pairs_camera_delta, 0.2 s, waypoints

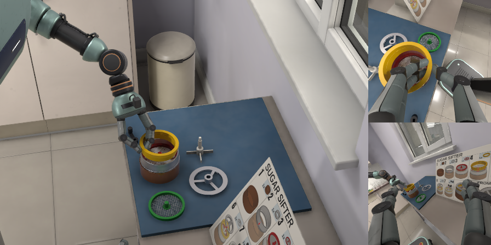R -63 289 1199, 51 -52 68, 79 59 -15, 126, tips 0 -75 146, 12 74 147, -12 74 147. L -113 64 1634, 31 95 7, -88 32 -37, 2, tips 0 10 145, 12 -9 147, -12 -10 146. Camera 1266, 0 -74 -67

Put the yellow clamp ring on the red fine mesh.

R: position x=-1 y=+0 z=-1 rotation rx=+0.0 ry=+0.1 rz=-0.1 | L: position x=-1 y=+5 z=+4 rotation rx=+0.6 ry=+0.1 rz=-0.1 grip=-2 thumb thumb_x=+0 thumb_y=-24 thumb_z=-14 index index_x=+0 index_y=+21 index_z=-11 middle middle_x=+0 middle_y=+19 middle_z=-10
